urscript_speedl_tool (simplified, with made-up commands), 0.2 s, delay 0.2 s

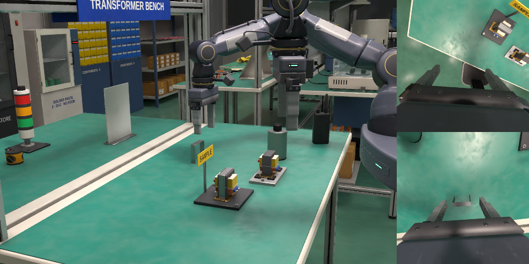R 12 316 1314, 1 100 0, -46 0 -89, 79. L 170 191 861, 0 100 0, 4 0 100, 110. Base. Camera 429, -1 24 97, 100 2 0

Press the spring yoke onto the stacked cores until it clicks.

right: speedl(in_tool([-0.012, -0.004, 0.050, 0.00, 0.00, 0.00]), a=5)
right: rq_move(71)
left: speedl(in_tool([0.000, 0.000, 0.000, 0.00, 0.00, 0.00]), a=5)
left: rq_move(0)
set_base([0.000, 0.000, 0.00])
